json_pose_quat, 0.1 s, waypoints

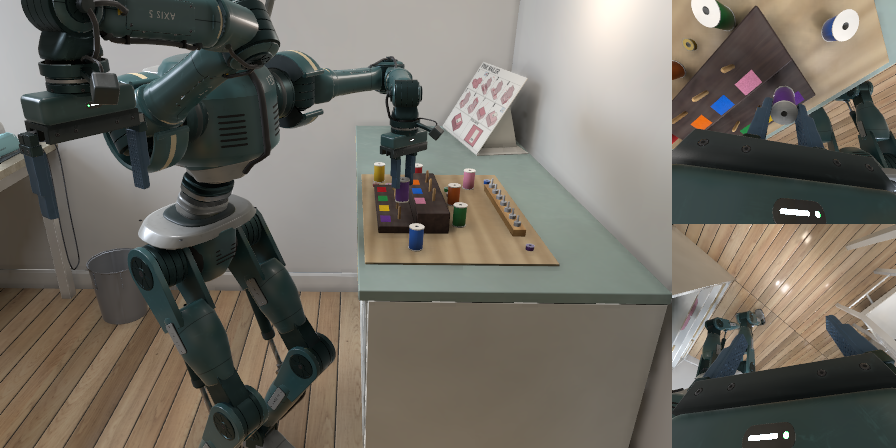R 340 -486 338, 0 0 -100, 0 -100 0, 110. L 321 293 125, 1 0 -100, -28 -96 0, 33. Base. Camera 934 -822 568, -54 74 -40, 81 59 0
{"right": {"position": [0.340, -0.486, 0.338], "rotation": [0.000, -1.000, 0.000, 0.000], "gripper": 0.110}, "left": {"position": [0.321, 0.293, 0.125], "rotation": [0.001, -0.990, 0.140, -0.003], "gripper": 0.033}, "base": [0.000, 0.000, 0.000]}

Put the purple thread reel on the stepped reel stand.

{"left": {"position": [0.317, 0.294, 0.122], "rotation": [0.001, -0.991, 0.137, -0.001], "gripper": 0.026}, "base": [0.000, 0.000, -0.001]}
